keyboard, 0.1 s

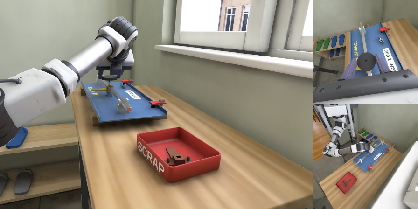R -157 137 781, -30 62 72, 92 0 39, 53. Camera 213, 1 29 96, 100 -5 0

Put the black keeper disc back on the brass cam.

> f2 x10
